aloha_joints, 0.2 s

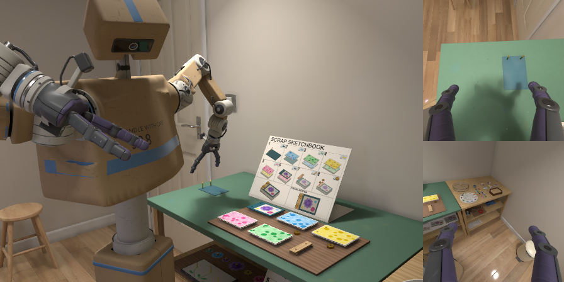R joints 74 125 -38 139 -44 22 -161, 318 -412 481, 80 28 -53, 40 -91 13, 126, tips 0 -74 146, 0 74 147. L joints 29 117 -85 119 -56 -11 -23, -32 623 144, -37 20 -91, 47 88 0, 126, tips 0 73 146, 0 -73 147. Torso joints 583. Base. Camera 639 -857 597, -39 90 -20, 92 39 -3
[0.502, 2.034, -1.484, 2.069, -0.971, -0.191, -0.395, 1.00, 0.000, 0.073, 0.146, 0.000, -0.073, 0.147, 1.292, 2.173, -0.671, 2.428, -0.768, 0.384, -2.818, 1.00, 0.000, -0.074, 0.146, 0.000, 0.074, 0.147, 0.583, 0.000, 0.000, 0.000]

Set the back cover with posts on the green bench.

[0.497, 2.003, -1.518, 1.977, -0.925, -0.170, -0.454, 0.92, 0.000, 0.066, 0.148, 0.000, -0.062, 0.149, 1.292, 2.173, -0.671, 2.428, -0.769, 0.384, -2.818, 1.00, 0.000, -0.074, 0.146, 0.000, 0.074, 0.147, 0.583, 0.000, 0.000, 0.000]
